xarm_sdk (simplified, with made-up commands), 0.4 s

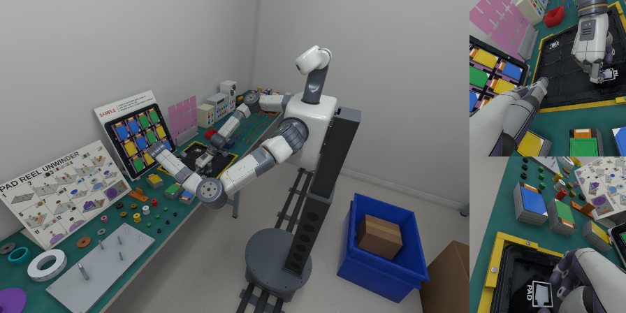R 526 114 12, 1 1 -100, 43 90 1, 20, tips 17 23 106, 17 72 107, 6 44 74, -10 40 66, -21 39 60. L 595 306 130, 0 0 -100, -50 86 0, 28, tips 55 -104 74, 26 -141 101, 4 -154 102, -18 -145 97, -40 -124 84. Base. Camera -67 985 854, 35 -76 -55, -89 -45 6
right.set_servo_cartesian([525.8, 113.8, 11.7, 179.3, 0.2, 154.7])
right.set_gripper_position(177)
right.move_thumb(16.7, 22.7, 105.9)
right.move_index(17.0, 71.7, 107.4)
right.move_middle(6.4, 43.8, 74.1)
right.move_ring(-9.8, 40.4, 65.9)
right.move_little(-21.1, 39.3, 59.5)
left.set_servo_cartesian([594.6, 306.1, 129.7, -179.9, 0.0, -149.7])
left.set_gripper_position(250)
left.move_thumb(55.2, -103.8, 74.3)
left.move_index(26.4, -140.5, 100.7)
left.move_middle(3.8, -153.6, 101.7)
left.move_ring(-17.8, -144.5, 97.1)
left.move_little(-40.2, -124.4, 83.6)
base.move(0.0, 0.0, 0.0)

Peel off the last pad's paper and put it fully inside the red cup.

right.set_servo_cartesian([525.8, 117.5, 9.7, 179.0, 0.1, 174.3])
right.set_gripper_position(183)
right.move_thumb(16.5, 23.1, 106.7)
right.move_index(17.0, 71.8, 107.4)
right.move_middle(6.4, 43.8, 74.2)
right.move_ring(-9.9, 39.7, 65.3)
right.move_little(-21.7, 39.0, 59.6)
left.set_servo_cartesian([594.7, 306.1, 129.8, -179.9, 0.0, -149.7])
left.set_gripper_position(251)
left.move_thumb(55.3, -103.7, 74.4)
left.move_index(27.2, -143.4, 96.9)
left.move_middle(3.8, -153.6, 101.8)
left.move_ring(-17.9, -144.7, 97.9)
left.move_little(-40.6, -124.2, 84.4)
